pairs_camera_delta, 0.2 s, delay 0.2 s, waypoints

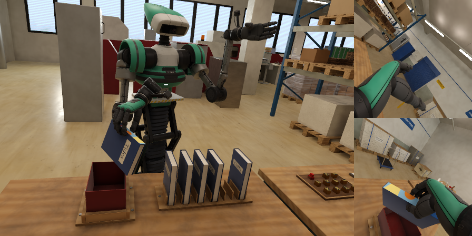R -183 52 831, -21 98 -3, -50 -14 -86, 20, tips 16 28 124, 22 64 126, 4 62 125, -12 60 122, -27 59 108. L 361 -403 983, -13 20 -97, -99 -5 13, 96, tips 15 12 123, 21 -106 124, 4 -106 125, -13 -107 122, -28 -104 102. Base. Camera 662, 9 -94 -33

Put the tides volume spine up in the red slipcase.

R: position x=-23 y=+12 z=+8 rotation rx=+1.3 ry=+17.0 rz=-2.6 grip=-15 thumb thumb_x=+1 thumb_y=+39 thumb_z=-18 index index_x=-2 index_y=-25 index_z=-10 middle middle_x=+1 middle_y=-8 middle_z=-4 ring ring_x=+1 ring_y=-6 ring_z=-2 little little_x=+0 little_y=-1 little_z=+0 | L: position x=+0 y=+0 z=+1 rotation rx=-0.1 ry=-0.1 rz=-0.1 | base forward=+0 left=+0 turn_left=+0.0
